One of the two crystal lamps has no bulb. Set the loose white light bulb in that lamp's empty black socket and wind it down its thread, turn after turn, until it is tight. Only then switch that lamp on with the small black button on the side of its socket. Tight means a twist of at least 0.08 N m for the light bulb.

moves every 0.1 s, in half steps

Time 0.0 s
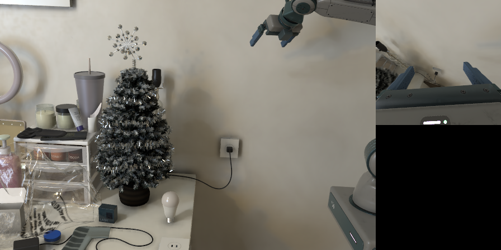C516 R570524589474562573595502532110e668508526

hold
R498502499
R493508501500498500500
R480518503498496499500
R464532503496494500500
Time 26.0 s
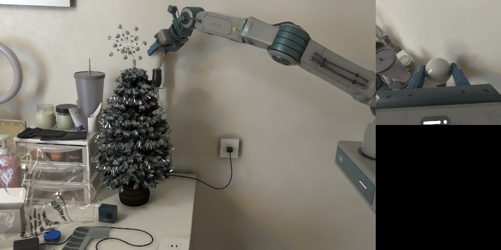C516 R472538617446557562576501565055e571519526

R504506502501554498500
R504506502501548498500
R503506504501532498500
R501506503501518498510
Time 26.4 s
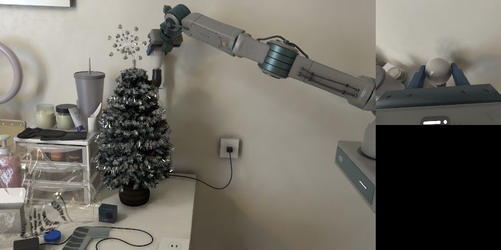C516 R473538617465557574590501543055e567530533

hold
R500506500
hold
R501498498500496500500
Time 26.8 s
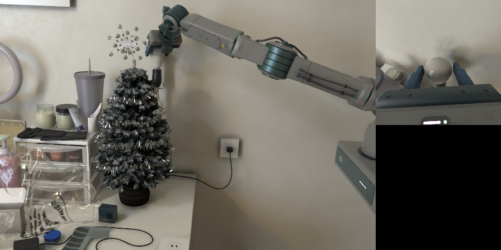C516 R473538617467557575592500540065e567531535

R496496498498476499500
R496496498498454499500
R499496497500440500500
R499500497500434500500
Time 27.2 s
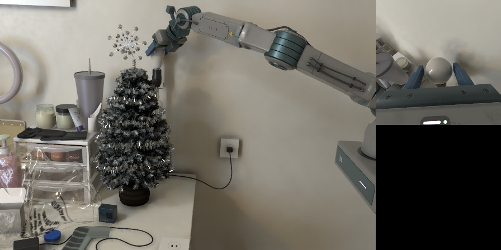C516 R472538617445558560574500567065e570523527

R497502496500432500500
R497500496500432500500
R498498495500436500500
R497496494500442500500
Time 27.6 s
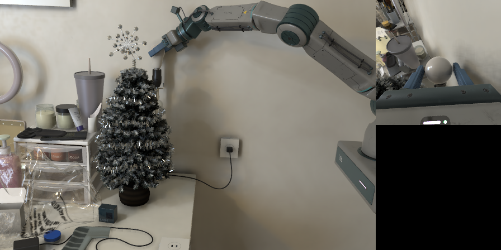C516 R471538616424558530537500593065e579507536

R497498496500458500500
R501498498500476500485
hold
hold
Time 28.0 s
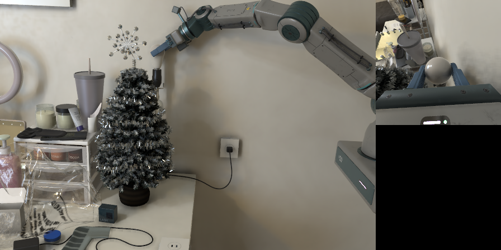C516 R471538615420558518523500597054e581504544

hold
R500498500500502500500
R499502502500516500500
R501504503500534500500
R502504501500546500500
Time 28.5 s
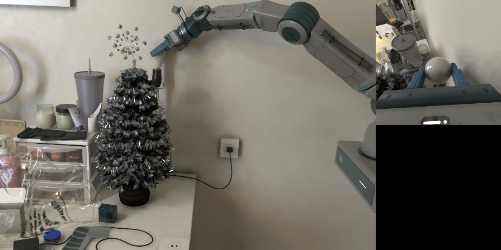C516 R471538616424557530537500593054e580505539

R503504504500554500500
R502504505501556498500
R503504504501556498500
R503502504501558498500
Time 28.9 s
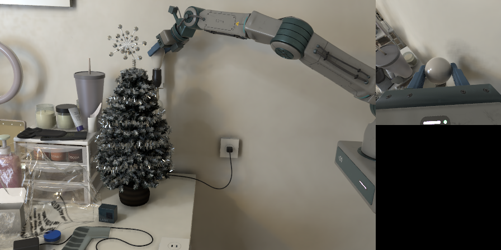C516 R472538617441558556569500572054e573515527

R503502504500558500500
R503502504502554501500
R504502502502548501500
R504502502501532498500
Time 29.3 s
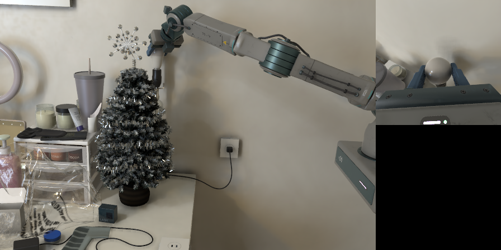C516 R472538617462557572589501546054e567529531

R502504501501516498511
hold
R500502500
hold
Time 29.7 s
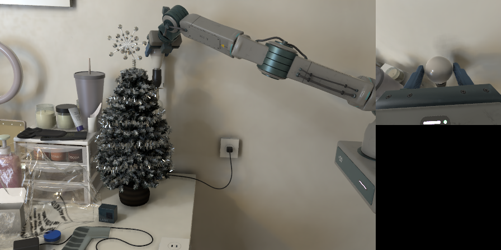C516 R472539617467557575592500540065e567531534

hold
hold
hold
R498498499499476502500
R496496498499452502500
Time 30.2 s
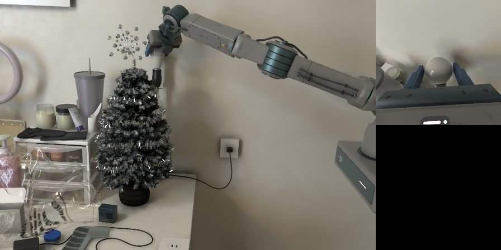C516 R472539617463557573589500545065e567530532

R500496496500438500500
R499500497500434500500
R498504499500432500500
R498500495500432500500
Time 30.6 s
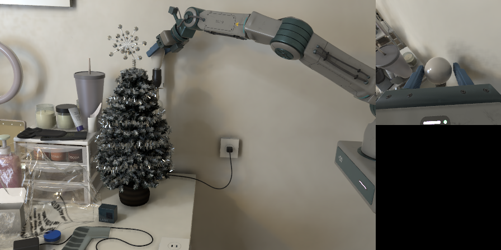C516 R472539617435557549561501579065e575513528

R497498494500436500500
R497498496500442500500
R497498496500458500500
R500496496500476500485
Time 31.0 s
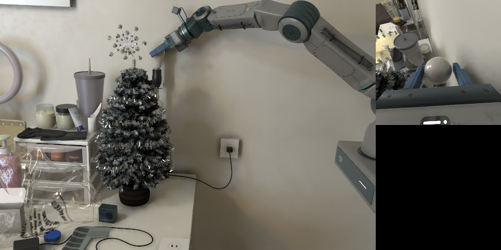C516 R471538616421557522526500596065e581504543

hold
R500500500
hold
R500500500500502500500
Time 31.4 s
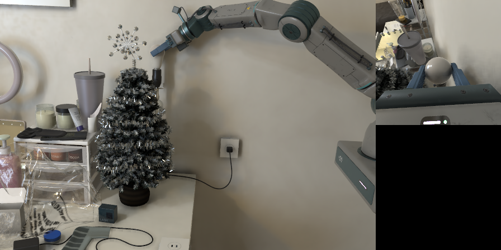C516 R471538616420557518523500597055e582504544

R500504500501516498500
R501506503501532498500
R501506503501546498500
R503508504501554498500
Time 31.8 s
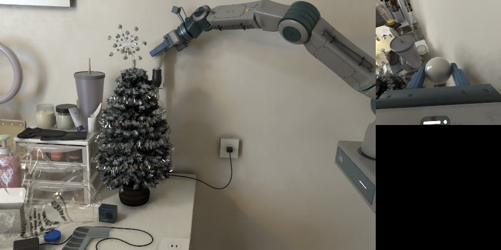C516 R472538616425557533540501591055e580505537

R503506504501558498500
R503506504501558498500
R502506505501558498500
R502504505501556498500
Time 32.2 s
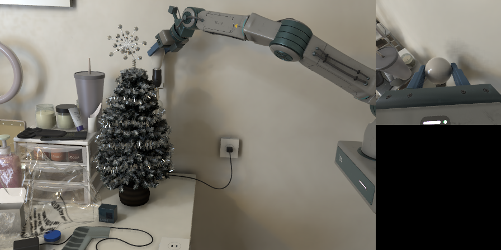C516 R472538617443558559573501569055e572519526

R503504504501554498500
R504504502501548498500
R504504502503534499500
R504504502501518498510
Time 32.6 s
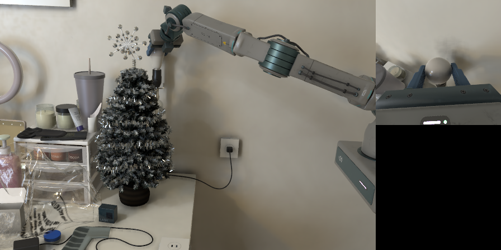C516 R473538617465557574591501542055e567530533

hold
hold
R500500500
R498498499500496500500
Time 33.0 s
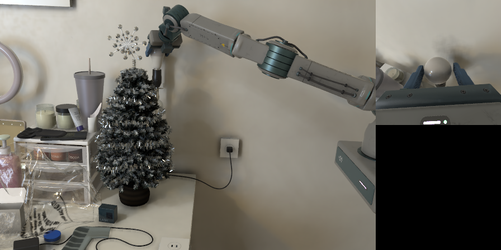C516 R473539617467558575592500540065e567531535

R496498498500476500500
R496496498500454500500
R500496496500440500500
R499498497500434500500
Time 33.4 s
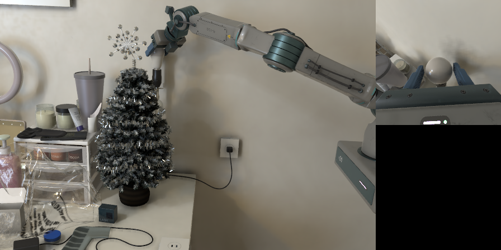C516 R472538617449558563578500563065e570522526

R498502499500432500500
R497502496500432500500
R497498494500436500500
R497496494500442500500
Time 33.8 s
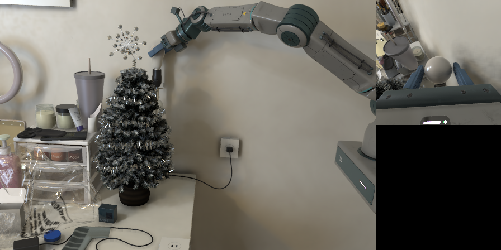C516 R472539616426558534542500591065e579506536

R497498496500458500500
R501498498500476500485
hold
hold
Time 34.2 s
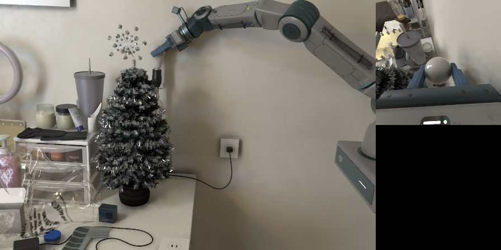C516 R471538616420558519523500597053e582504544

hold
R500498500500502500500
R500502500500516500500
R502504501500532500500
R503506504500546500500
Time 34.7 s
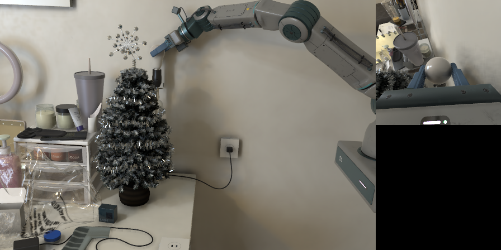C516 R471538616423557527533500594053e581504540

R502506505500554500500
R502504505501558498500
R503504504501558498500
R503504504501558498500
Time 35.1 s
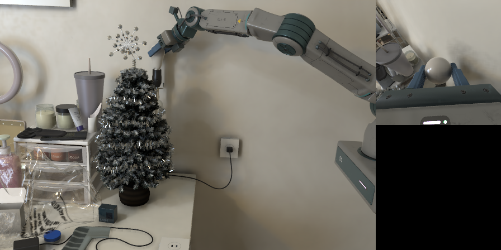C516 R472538617438558553566500575053e574514528

R503502504501556498500
R503502504503554499500
R505502503502548501500
R505502503502532501500
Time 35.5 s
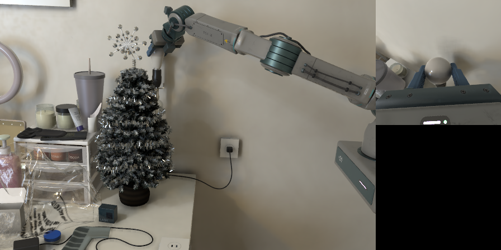C516 R472538617462557572589501546053e567529530

R502504501501516498512
hold
hold
hold
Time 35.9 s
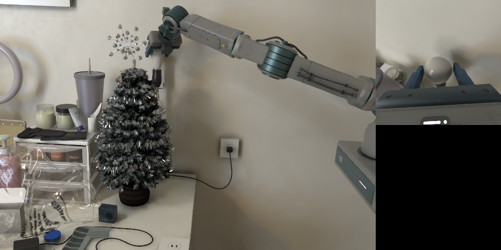C516 R473539617467557575592500540065e567531534

R502498501
hold
hold
hold
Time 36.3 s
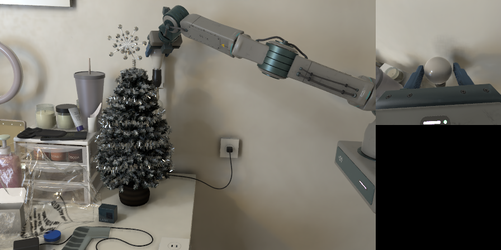C516 R473539617467557575592500540065e567531534

R496496498499476502500
R494496499499454502500
R499496497500440500500
R499500497500434500500
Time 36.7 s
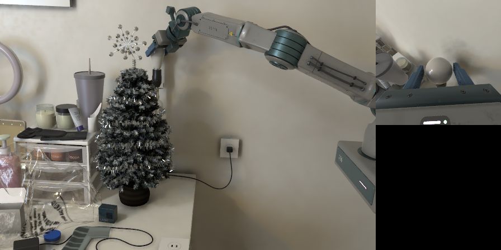C516 R472538617445558561574500567065e570523527

R496502498500432500500
R498500495500432500500
R498498495500434500500
R498498495500440500500
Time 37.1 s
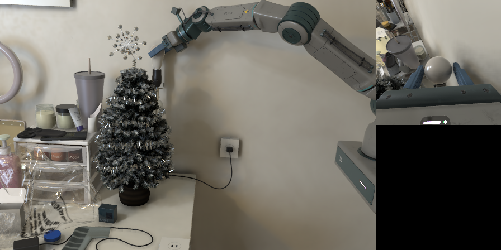C516 R471539616424557530537500593065e580505537

R497496496500458500500
R499498497500478500485
R499500497500492500500
hold
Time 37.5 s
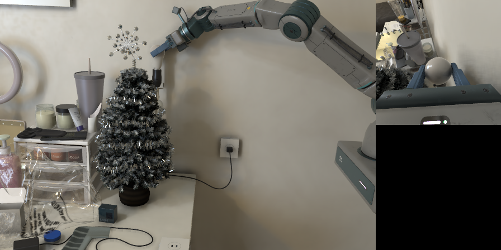C516 R471538616420557519523500597055e582503545

hold
R500500500500502500500
R500504500501516498500
R501506503501532498500
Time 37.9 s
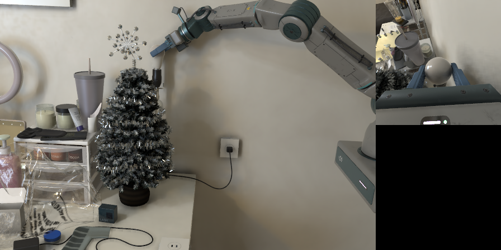C516 R471538616422557524530500596055e582503543

R503506504501546498500
R503506504501554498500
R503506504501556498500
R503506504501558498500
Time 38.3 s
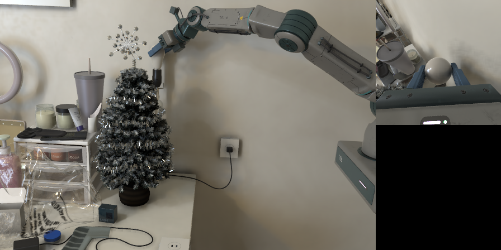C516 R472538616435557550561501579055e576510530

R502504505501558498500
R503504504501556498500
R503504504501554498500
R504504502501548498500
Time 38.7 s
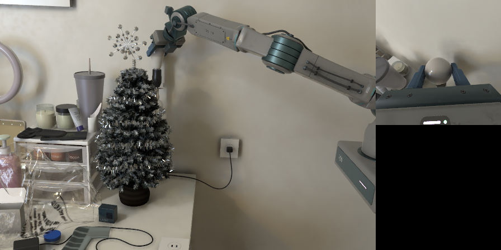C516 R472539617459558571587501550055e568526528

R503504504503534499500
R504504502501516498510
R502504501501506498500
hold
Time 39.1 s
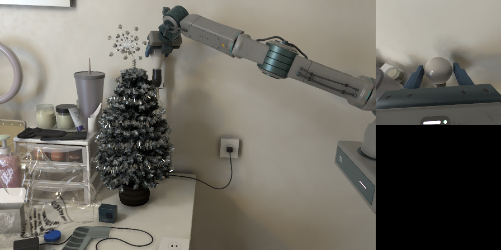C516 R472539617467557575592500540065e567531534

R502500501
R500498500500496500500
R496496498500476500500
R496496498498454499500
